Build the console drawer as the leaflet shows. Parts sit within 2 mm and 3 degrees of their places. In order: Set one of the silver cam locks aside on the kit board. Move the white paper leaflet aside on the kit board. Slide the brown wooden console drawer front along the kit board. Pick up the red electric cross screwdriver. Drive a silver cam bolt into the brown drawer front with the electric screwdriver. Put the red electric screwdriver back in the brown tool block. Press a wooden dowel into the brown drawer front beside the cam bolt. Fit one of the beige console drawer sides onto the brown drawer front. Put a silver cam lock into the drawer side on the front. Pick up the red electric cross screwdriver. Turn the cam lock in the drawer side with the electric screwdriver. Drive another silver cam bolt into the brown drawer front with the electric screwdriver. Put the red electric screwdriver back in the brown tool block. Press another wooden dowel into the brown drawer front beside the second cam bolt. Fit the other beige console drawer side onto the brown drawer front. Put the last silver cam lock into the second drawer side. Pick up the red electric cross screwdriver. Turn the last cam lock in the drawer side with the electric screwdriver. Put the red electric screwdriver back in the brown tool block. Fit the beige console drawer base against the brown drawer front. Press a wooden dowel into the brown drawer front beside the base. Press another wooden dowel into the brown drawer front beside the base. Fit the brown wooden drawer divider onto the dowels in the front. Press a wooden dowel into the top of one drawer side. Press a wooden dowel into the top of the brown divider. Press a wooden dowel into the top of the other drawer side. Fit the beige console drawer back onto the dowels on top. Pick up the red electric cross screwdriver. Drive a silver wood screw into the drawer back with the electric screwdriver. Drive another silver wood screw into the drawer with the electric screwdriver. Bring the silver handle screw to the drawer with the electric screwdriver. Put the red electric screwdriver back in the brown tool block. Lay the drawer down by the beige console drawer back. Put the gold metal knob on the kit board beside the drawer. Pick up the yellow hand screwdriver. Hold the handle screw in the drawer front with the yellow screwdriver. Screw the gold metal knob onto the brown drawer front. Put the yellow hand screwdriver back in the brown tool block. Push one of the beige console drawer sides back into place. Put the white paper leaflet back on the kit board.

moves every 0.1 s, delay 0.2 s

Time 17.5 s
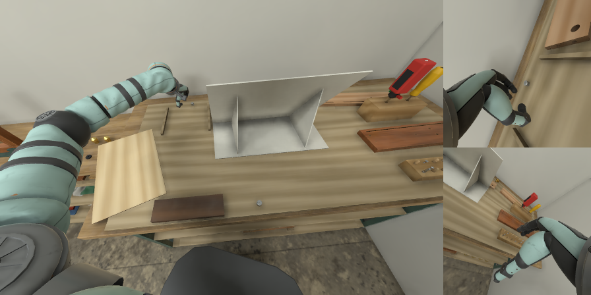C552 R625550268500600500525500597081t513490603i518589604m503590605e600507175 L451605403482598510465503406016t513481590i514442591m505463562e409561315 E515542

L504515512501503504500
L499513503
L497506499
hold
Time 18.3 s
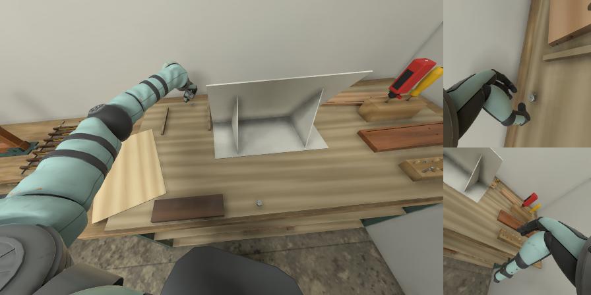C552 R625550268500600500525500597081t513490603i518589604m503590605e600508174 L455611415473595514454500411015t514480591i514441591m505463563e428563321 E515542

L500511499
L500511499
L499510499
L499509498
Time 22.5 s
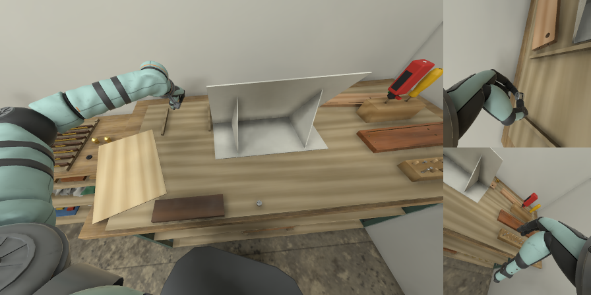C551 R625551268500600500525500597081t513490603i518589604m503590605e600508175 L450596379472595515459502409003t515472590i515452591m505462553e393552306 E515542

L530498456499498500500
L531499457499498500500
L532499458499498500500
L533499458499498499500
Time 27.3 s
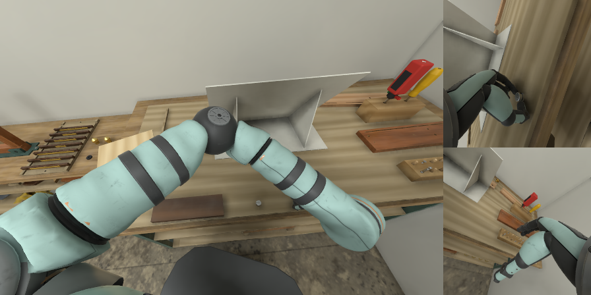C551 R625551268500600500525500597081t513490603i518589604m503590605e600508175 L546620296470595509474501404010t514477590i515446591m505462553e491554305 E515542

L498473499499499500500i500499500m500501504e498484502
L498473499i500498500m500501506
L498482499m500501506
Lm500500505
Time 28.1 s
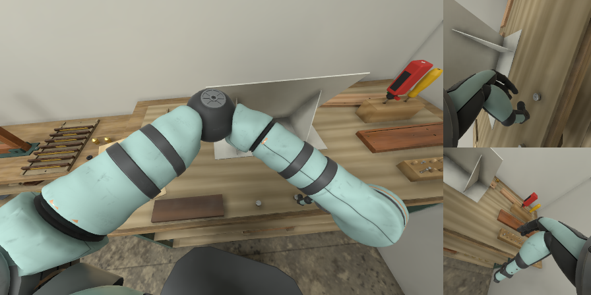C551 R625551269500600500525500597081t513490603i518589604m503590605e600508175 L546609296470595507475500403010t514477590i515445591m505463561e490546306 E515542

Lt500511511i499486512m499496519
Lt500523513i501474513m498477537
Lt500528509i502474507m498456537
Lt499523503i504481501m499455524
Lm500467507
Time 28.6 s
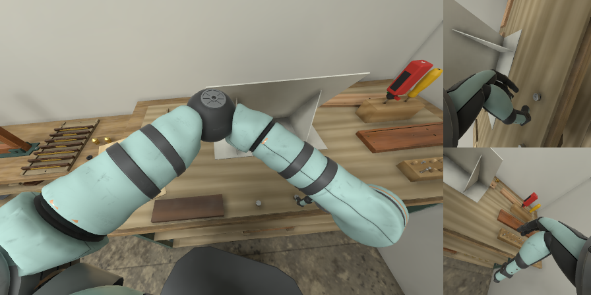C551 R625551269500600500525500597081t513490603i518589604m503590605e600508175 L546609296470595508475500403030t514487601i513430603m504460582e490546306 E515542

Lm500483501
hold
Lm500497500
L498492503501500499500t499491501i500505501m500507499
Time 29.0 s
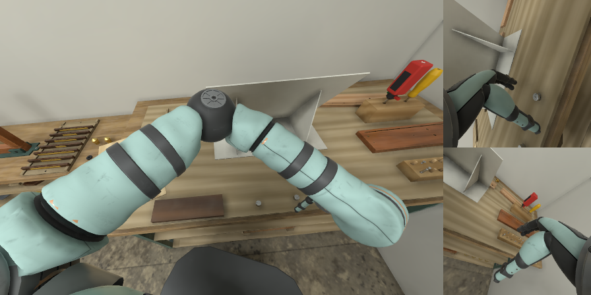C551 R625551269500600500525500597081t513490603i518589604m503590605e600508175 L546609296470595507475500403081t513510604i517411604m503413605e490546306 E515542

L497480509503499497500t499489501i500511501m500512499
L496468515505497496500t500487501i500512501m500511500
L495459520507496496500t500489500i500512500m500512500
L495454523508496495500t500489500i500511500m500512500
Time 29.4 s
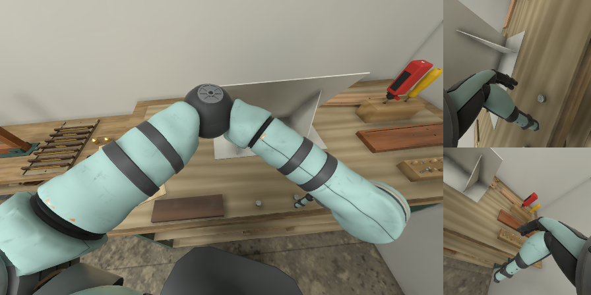C551 R625551269500600500525500597081t513490603i518589604m503590605e600508175 L546605298472595509475502403074t513503605i517417605m503417605e489543306 E515542

L495453523508496495500t500494500i500506500m500508500
L494453524508495495500t500495500m500501500
L494454526508495494500t500499500i500501500m500502500
L494455528509495494500t500501500m500501500
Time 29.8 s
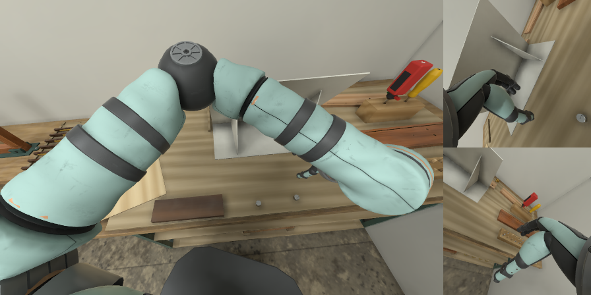C551 R625551268500600500525500597081t513490603i518589604m503590605e600508175 L544584310479596519483516403047t513491605i517430606m503431605e482525308 E515542

L493457530510495494500t500496500i500503500m500503500
L493459532511494493500t500499500i500502500
L493461534511494492500m500501500e487492503
L493464534511494492500t500494499i500504499m500503499e487497505
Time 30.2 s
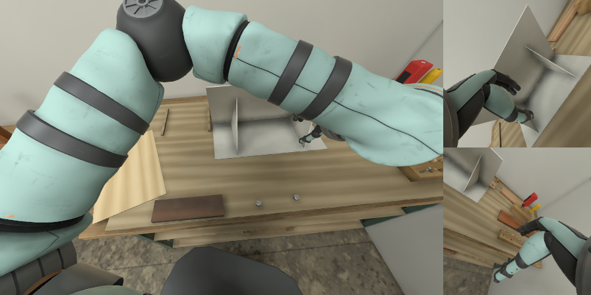C551 R625551269500600500525500597081t513490603i518589604m503590605e600508175 L542565323486594531493530405044t513489605i517432606m503432605e475515308 E515542

L493469533511494493500t500498500i500502500m500501500e491501505
L494475528510495494500t500494499i500504500m500502500e494500503
L495483519508497495500t500502500i501499500m500500501e496500502
L496488511505498497500e498500501
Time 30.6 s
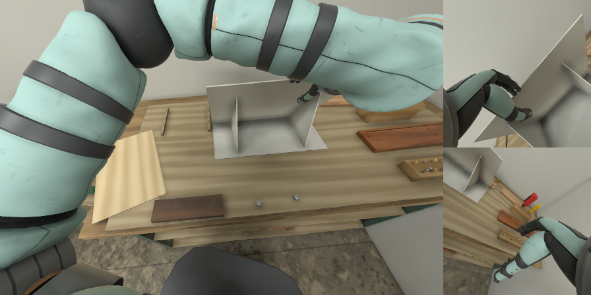C551 R625551268500600500525500597081t513490603i518589604m503590605e600508175 L540551337492590543504543410038t513485604i517435605m503434605e471514309 E515542

Le500502501
hold
L499499499
hold
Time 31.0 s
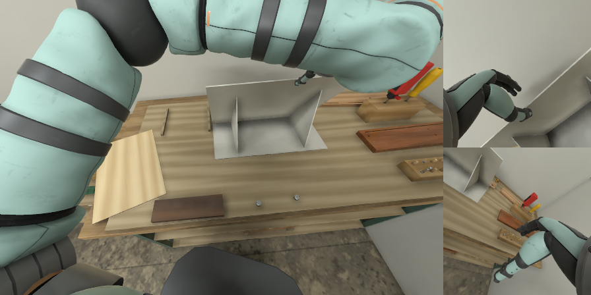C551 R625551268500600500525500597081t513490603i518589604m503590605e600508175 L539546343495587549509550414039t513486604i518434605m503434606e469513310 E515542

L498503501t500495500i500505500m500505499
L496511506501502500500
L495518510m500505500
L495520511t500496500i500504500m500504500
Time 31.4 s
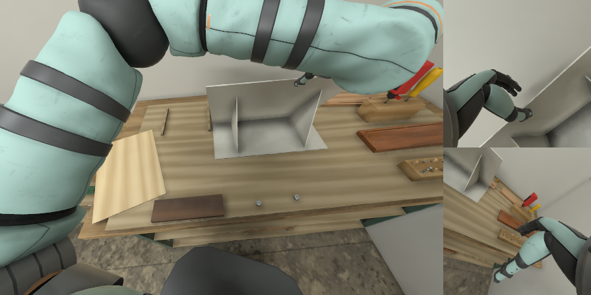C551 R625551268500600500525500597081t513490603i518589604m503590605e600508175 L539548344495587550509550414036t513485604i518436605m503437605e469514310 E515542

L496518510t500496500i500504500m500504500
L498514507500501500500t500496500i500504500
L498508504i500501500m500501500
L498502501t500494498i499504499m500502499
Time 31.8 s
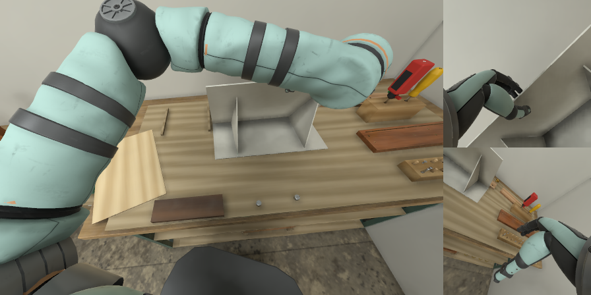C551 R625551268500600500525500597081t513490603i518589604m503590605e600508175 L538557349496587550507550414025t513480604i518442605m503442605e467521314 E515542

Lt500499500i499500500m501500500
Lt500496499i500503500m500501500
Lt500494499i500504499m500502500
Lt500501500i500499500m500500501
Lt500504501i500498501
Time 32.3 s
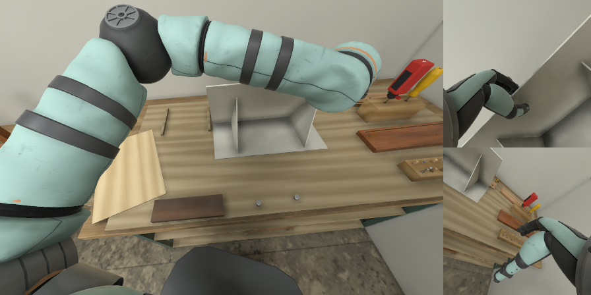C551 R625551268500600500525500597081t513490603i518589604m503590605e600508175 L538558350496586550507550414020t513476604i517444605m504443605e467522314 E515542

hold
L498498499
hold
hold
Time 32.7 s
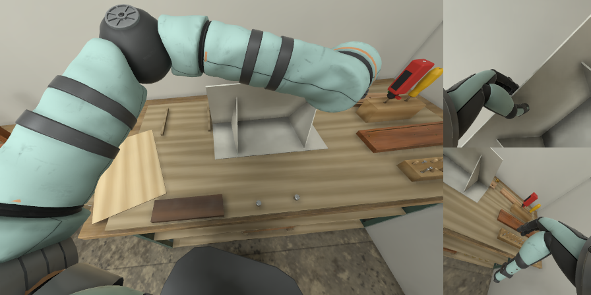C551 R625551268500600500525500597081t513490603i518589604m503590605e600508175 L537558350496586550507550414022t513478604i518443606m504443606e467522314 E515542

Lt500497500i500504500m500504500
Lt500495500i500506500m500506500
Li500507499
Lt500496500i500507499m500506499
Lt500496500i500506500m500506500
Lt500496500m500505500
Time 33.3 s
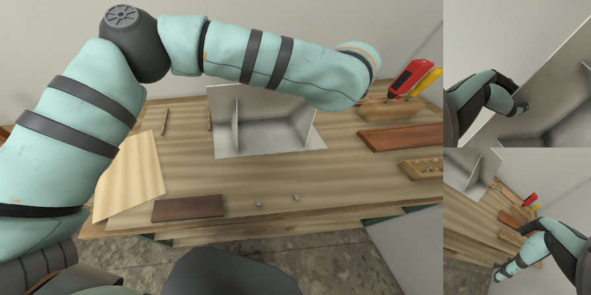C551 R625551268500600500525500597081t513490603i518589604m503590605e600508175 L537558350496586550507550414012t513474604i518449605m504449606e466522314 E515542

Lt500496500i500505500m500505500
Lt500496500i500505500m500505500
Lt499496500
Lt499495500i500501499m500500499
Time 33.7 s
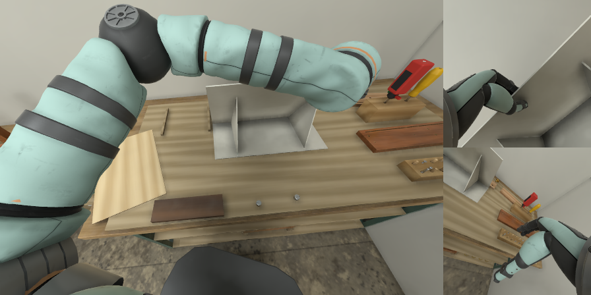C551 R625551268500600500525500597081t513490603i518589604m503590605e600508175 L537558350496586550507550414001t513469604i518455606m504455606e466522314 E515542

Lt501485494i499512495m500507496
Lt504470483i498523488m501512493
Lt507461472i497530481m501517490
hold
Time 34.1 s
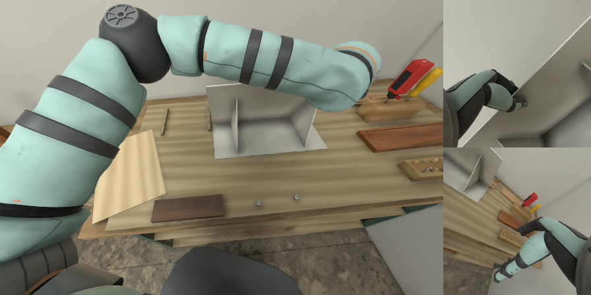C551 R625551268500600500525500597081t513490603i518589604m503590605e600508175 L537558350496586550507550414000t513467605i518456606m503456606e466522314 E515542

Lt507461472i497529481
L498497501m502516490
L497492511495500499500
L497487522490500499500
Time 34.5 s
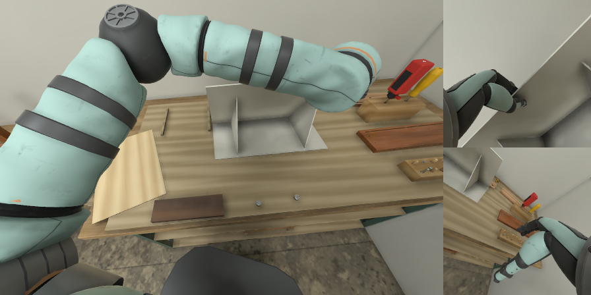C551 R625551268500600500525500597081t513490603i518589604m503590605e600508175 L537558350496586550507550414000t513466604i518457605m503457605e466522314 E515542

L496485529487500499500
L495486531486500498500
L495487532487500498500
L496486531488500499500
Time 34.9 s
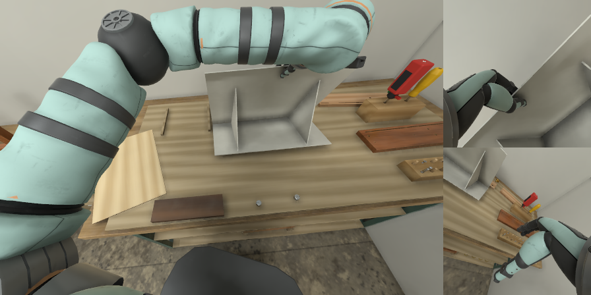C551 R625551268500600500525500597081t513490603i518589604m503590605e600508175 L536553361497594533508534406000t513466604i518457605m503457605e464524316 E515542

L496483522491500499500
L497479512495501499500
L495476503498503499500
L492476497500505500500
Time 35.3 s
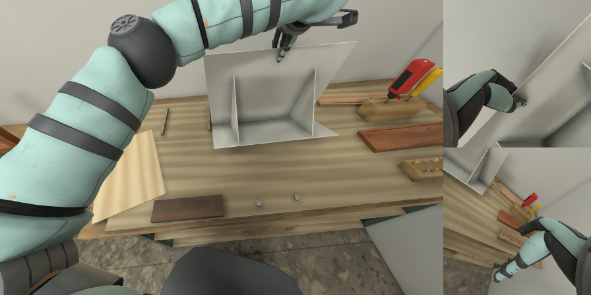C551 R625551268500600499525501597081t513490603i518589604m503590605e599508175 L535548370498598520508520402000t513466604i518457605m503457605e467524314 E515542

L488482494501509500500
L485490493500513500500
L483494493500514499500
L482496492500514500500
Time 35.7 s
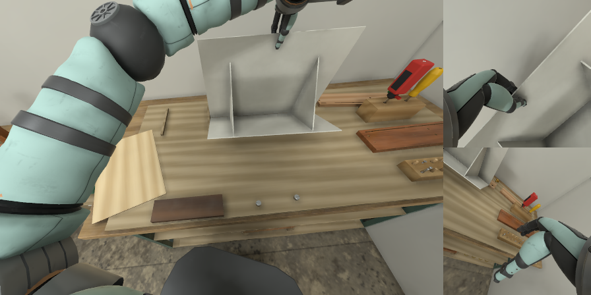C551 R625551268500600500525500597081t513490603i518589604m503590605e599508175 L532540370500598520497520402000t513466604i518457605m503457605e464521315 E515542

L482497492500515500500
L483497492500515500500
L483498492499514500500
L484498492499514500500
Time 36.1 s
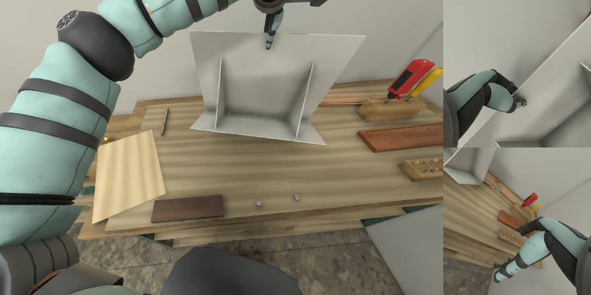C551 R625551268500600500525500597081t513490603i518589604m503590605e600508175 L525540367505598519476520405000t513466604i518457605m503457605e449523319 E515542

L484497492500515500500
L483497493500515500500
L483498493499515500500
L483498492499514500500
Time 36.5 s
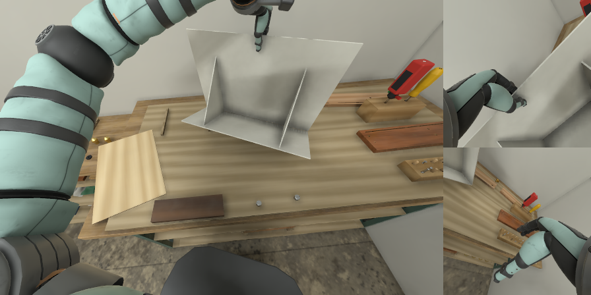C551 R625551268500600500525500597081t513490603i518589604m503590605e600508175 L518539363509598518453520414000t513466604i518457605m503457605e434528320 E515542

L483497492499514500500
L483497492499514500500
L484498493500515500500
L484498493500515500500
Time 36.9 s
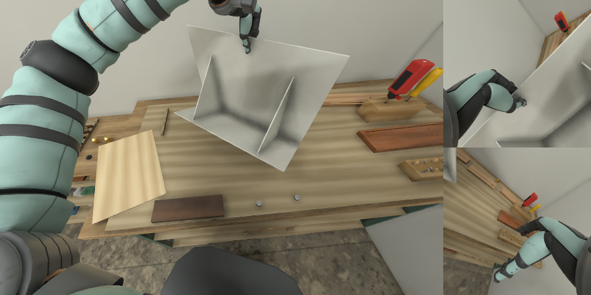C551 R625551268500600500525500597081t513490603i518589604m503590605e600508175 L512539361513598515437520425000t513466604i518457605m503457605e427531320 E515542

L483497493499514500500
L483497492499514500500
L483497492500515500500
L484497493500515500500
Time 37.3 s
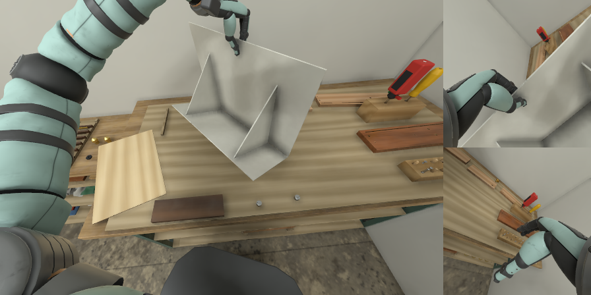C551 R625551268500600500525500597081t513490603i518589604m503590605e600508175 L506539358516598512422520441000t513466604i518457605m503457605e419535319 E515542

L484498493500514500500
L484498493500514500500
L484498493499515500500
L484497492499515501500
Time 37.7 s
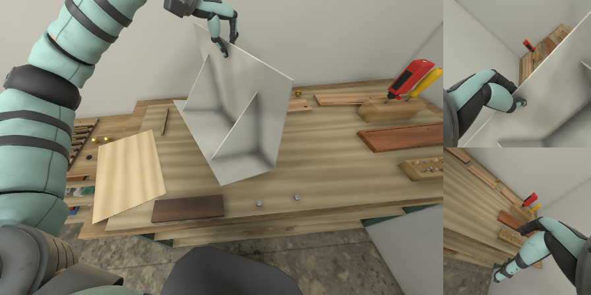C551 R625551268500600500525500597081t513490603i518589604m503590605e600508175 L498539355518598508410520462000t513466604i518457605m503457605e413539317 E515542

L484497492500514501500
L484498493500514500500
L484497493500514500500
L484497492500515500500
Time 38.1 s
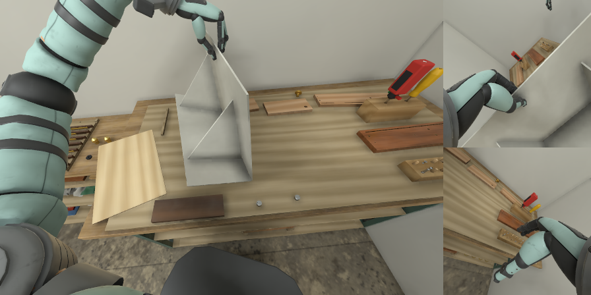C551 R625551268500600500525500597081t513490603i518589604m503590605e600508175 L491539352520598503403520483000t513466604i518457605m503457605e410541316 E515542

L484498492500515500500
L485498493499514501500i497530480m501515491
L486497493499513501500
L488497494500511500500
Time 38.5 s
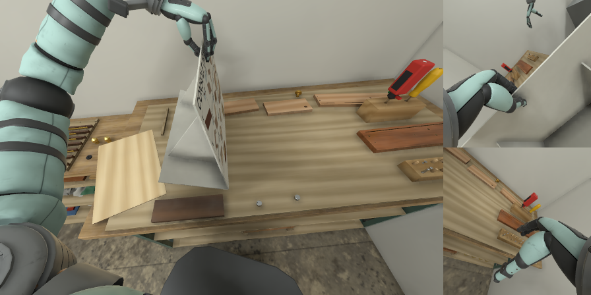C551 R625551268500600500525500597081t513490603i518589604m503590605e600508175 L485539349520598499402520505000t513466604i518457605m503457605e408542315 E515542

L493498496500506500500
hold
hold
hold
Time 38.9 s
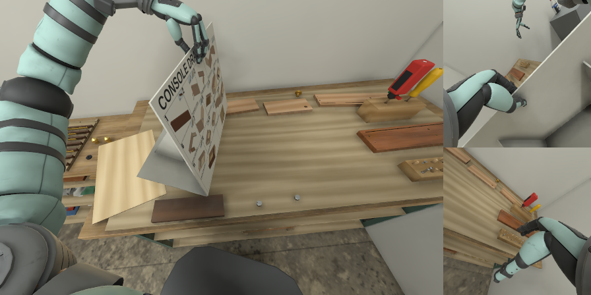C551 R625551268500600500525500597081t513490603i518589604m503590605e600508175 L482539347520598497403520515000t513466604i518457605m504457605e408542315 E515542

hold
hold
hold
hold
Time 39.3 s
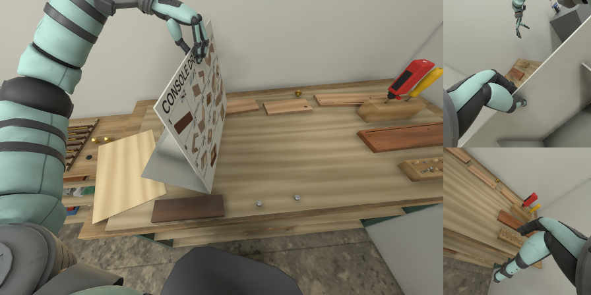C551 R625551268500600500525500597081t513490603i518589604m503590605e600508175 L482539347519598497403520515000t513466604i518457605m504457605e408542315 E515542

L493498506500494500500
L486499514501488500500
L483499517501486500500
L483498517500486500500
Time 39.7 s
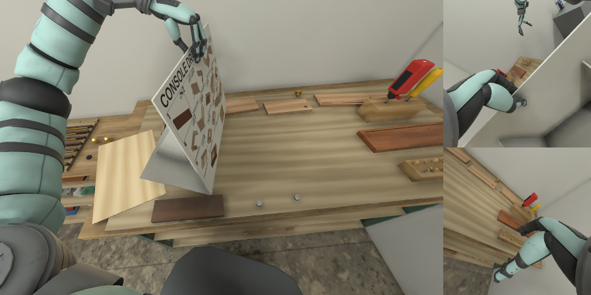C551 R625551268500600500525500597081t513490603i518589604m503590605e600508175 L480539350520598498402520509000t513466604i518457605m504457605e407542315 E515542

L484498517500486499500
L484499517501485500500
L484498517501485500500
L484498517501486500500
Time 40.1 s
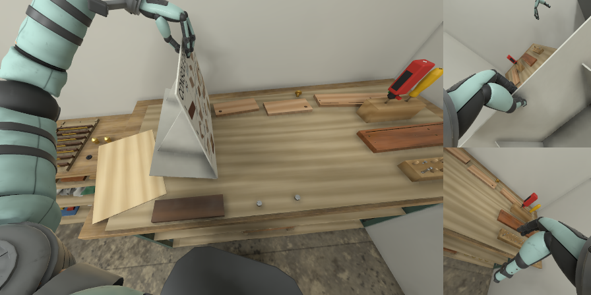C551 R625551268500600500525500597081t513490603i518589604m503590605e600508175 L473539358520598502403520488000t513466604i518457605m504457605e403542312 E515542

L484498517501486500500
L484498517501485499500
L484498517501485499500
L485499516501486500500
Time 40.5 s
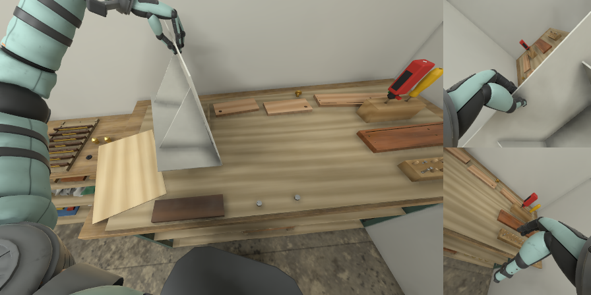C551 R625551268500600500525500597081t513490603i518589604m503590605e600508175 L466539366519598508408521467000t513466604i518457605m504457605e399542310 E515542

L485498516500486500500
L484498516500485500500
L484498517501485500500
L485498517501486500500
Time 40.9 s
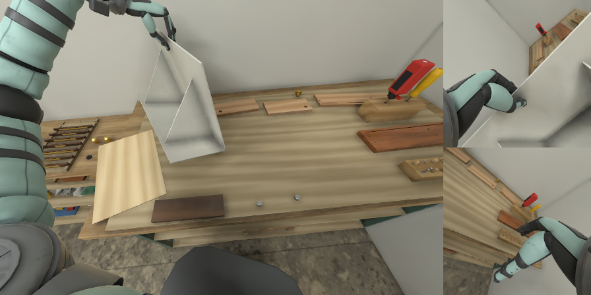C551 R625551268500600500525500597081t513490603i518589604m503590605e600508175 L459540375518598512418522447000t513466604i518457605m504457605e397541308 E515542

L485498517501486500500
L485499517501485499500
L485499516501485500500
L484498516501486500500
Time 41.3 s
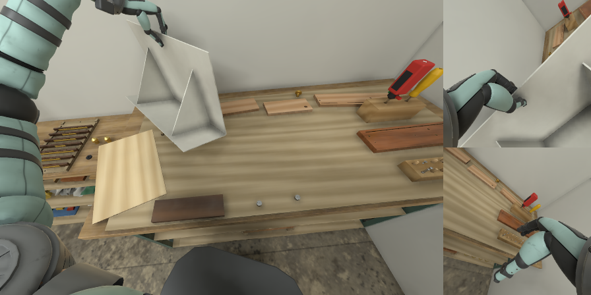C551 R625551268500600500525500597081t513490603i518589604m503590605e600508175 L452540384515597517434523429000t513466604i518457605m504457605e396540308 E515542

L485497517501486500500
L485498517500485500500
L485498516500485500500
L485498517501486499500
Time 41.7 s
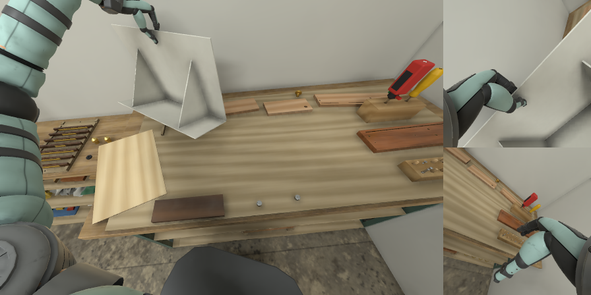C551 R625551268500600500525500597081t513490603i518589604m503590605e600508175 L446540391512597520449523417000t513466604i518457605m504457605e397539308 E515542

L485498517501486499500
L485498517501485500500
L486498516501485500500
L486498516501486500500
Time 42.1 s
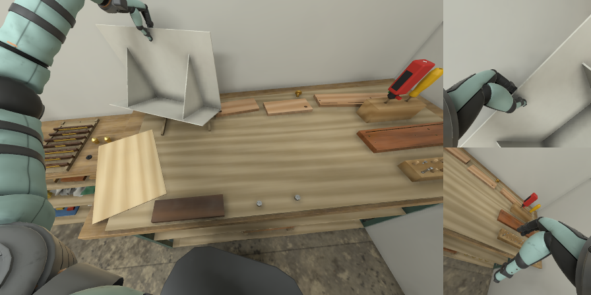C551 R625551268500600500525500597081t513490603i518589604m503590605e600508175 L438541401508597523471524407000t513466604i518457605m504457605e400538310 E515542

L485498517501486500500
L486498517501486500500
L486501516500486500500
L487504515500487500500
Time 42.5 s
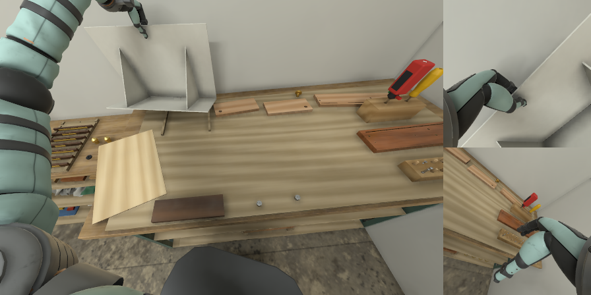C551 R625551268500600500525500597081t513490603i518589604m503590605e600508175 L432541408504597524489525404000t513466604i518457605m504457605e404537312 E515542

L491510509501491500500
L496515501502495500500
L499514491504498501500
L500510482507500501500
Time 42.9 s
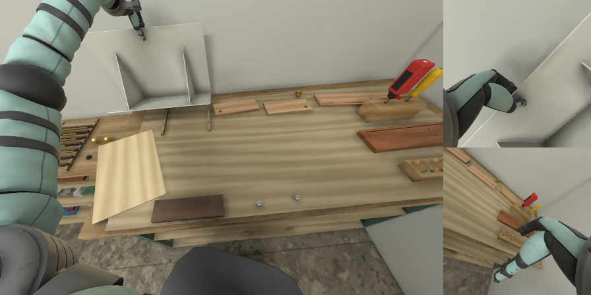C551 R625551268500600500525500597081t513490603i518589604m503590605e600508175 L427545414500597525505525403000t513466604i518457605m504457605e409537315 E515542

L501506477509500501500
L502504476509500500500
L502505476508500500500
L503506477508500500500
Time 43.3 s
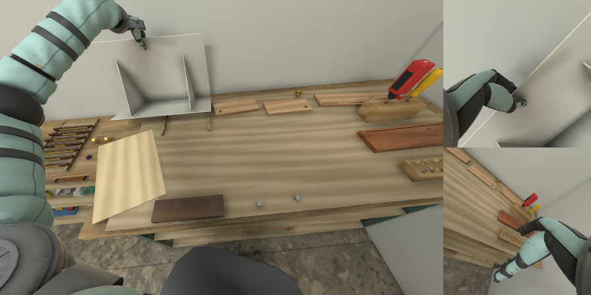C551 R625551268500600500525500597081t513490603i518589604m503590605e600508175 L427550407498593536506536407000t513466604i518457605m504457605e397542309 E515542

L503506477508500501500
L502507477507500501500
L502509480505500501500
L502509484504499500500
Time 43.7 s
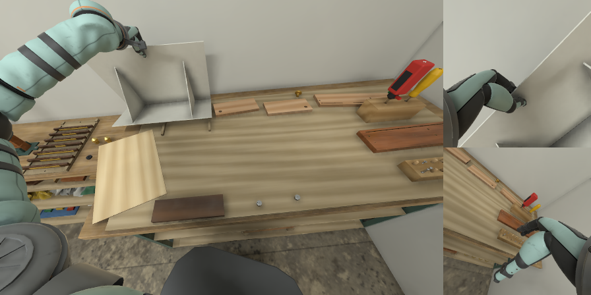C551 R625551268500600500525500597081t513490603i518589604m503590605e600508175 L428553397497587549505549413000t513466604i518457606m504457605e385543298 E515542

L501507491
L499505498500500500500
hold
L499503502
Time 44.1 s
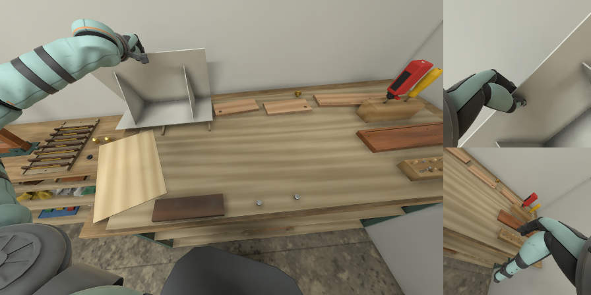C551 R626551269500600500526500597081t513490603i518589604m503590605e600508176 L429555392497585553506553415000t513465604i518457606m504457605e382543296 E515542

L499499500500500500500
hold
hold
hold
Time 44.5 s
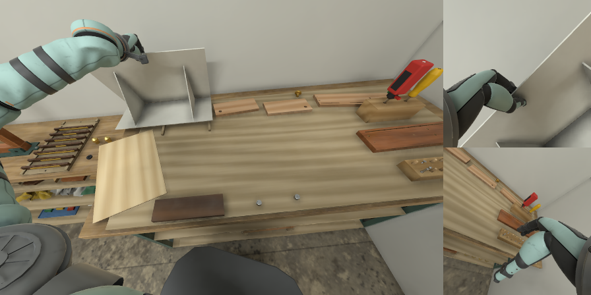C551 R626551269500600500525501597081t513490603i518589604m503590605e601508176 L429554392496584554506554416000t513466604i518457606m504457605e382543295 E515542

hold
L499498499500500500500
hold
L500498499
hold
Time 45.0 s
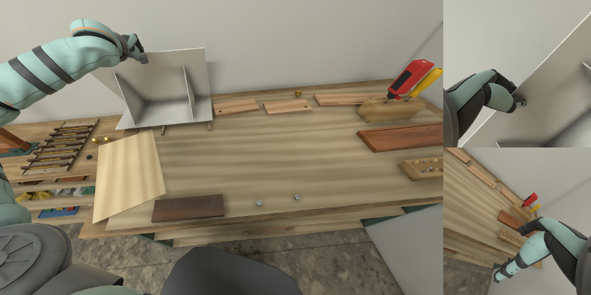C551 R625551268500600500525500597081t513490603i518589604m503590605e600508175 L429554392496584554506554416000t513466604i518457606m504457605e382542294 E515542

hold
hold
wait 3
Lt504473485i498521489m500511494
Lt501493498i500505498m500503499
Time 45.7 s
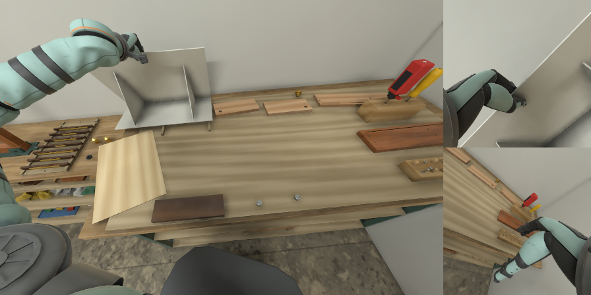C551 R626551268500600500525500597081t513490603i518589604m503590605e600508175 L429554392496584554506554416000t513466604i518457606m504457605e382542294 E515542

Lt500501500i500499500m500499500
Lt499501500i500498500
Lt500501499i499498499m499498499
Lt500501499i500498499m500498499
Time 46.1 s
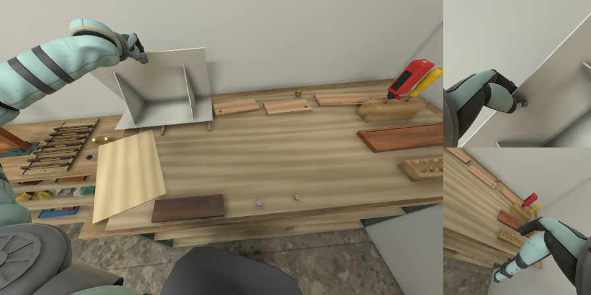C551 R626551268500600500525500597081t513490603i518589604m503590605e600508175 L429554392496584554506554416001t513468604i518455606m505455606e382542294 E515542

Lt500506500i500492500m499492500
Lt499513500i500488500m499488500
Lt499515500i500485500m499485500
Lt500511500i500489500
